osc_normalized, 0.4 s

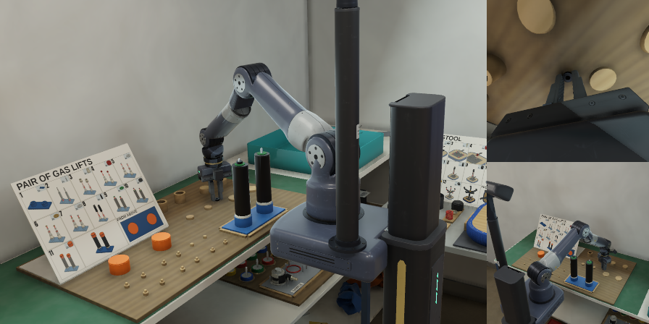R 621 -170 846, 0 0 -100, -49 -87 0, 18. Base. Camera -616 1249 1589, 58 -75 -31, -80 -60 -6

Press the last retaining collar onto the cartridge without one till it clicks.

[-0.019, 0.001, 0.132, 0.000, 0.000, 0.000, 1.00, 0.000, 0.000, 0.000]
